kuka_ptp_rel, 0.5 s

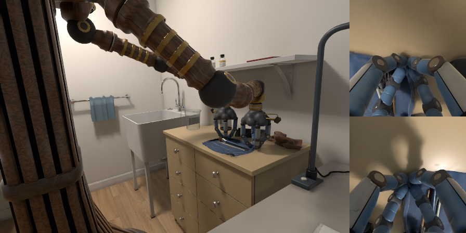R joints 35 43 -66 71 38 -91 -110, 754 -241 165, 1 0 -100, -70 71 -1, 12, tips 0 -14 179, 17 0 179, 0 18 178, -13 0 179. L joints 5 70 -106 56 81 -65 -80, 750 -48 166, 0 0 -100, 71 70 0, 10, tips 0 13 180, 14 0 180, 1 -17 179, -14 1 180. Torso joints 463. Base. Camera 0 -781 494, 48 86 -18, 86 -50 -7

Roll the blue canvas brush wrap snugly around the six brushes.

R: PTP_REL {A1 0.06, A2 -0.04, A3 -0.02, A4 0.06, A5 -0.01, A6 -0.04, A7 -0.01}
R: GRIP(0.0)
R: SET_thumb({thumb_x 0.0, thumb_y 0.0, thumb_z 0.6})
R: SET_index({index_x -6.8, index_y 0.5, index_z 0.4})
R: SET_middle({middle_x 0.0, middle_y -5.8, middle_z 0.7})
R: SET_ring({ring_x -0.7, ring_y 0.1, ring_z -0.1})
L: PTP_REL {A1 -0.13, A2 -0.03, A3 0.07, A4 -0.22, A5 0.06, A6 -0.03, A7 -0.12}
L: GRIP(0.0)
L: SET_thumb({thumb_x 0.0, thumb_y -7.8, thumb_z 0.8})
L: SET_index({index_x -0.9, index_y -0.2, index_z -0.7})
L: SET_middle({middle_x -0.4, middle_y 2.6, middle_z -0.7})
L: SET_ring({ring_x 7.3, ring_y -0.6, ring_z 0.1})
